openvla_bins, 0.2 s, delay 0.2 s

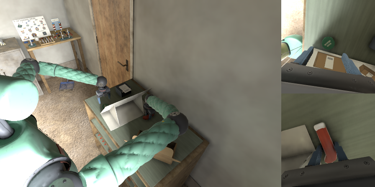R 69 201 1419, -4 74 68, 52 59 -61, 39. L -320 57 1422, -4 73 68, 79 -40 47, 86. Base. Camera 1135, 4 -73 -68

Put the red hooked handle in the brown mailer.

129 115 115 128 128 128 74 128 128 128 128 128 128 200 128 128 128
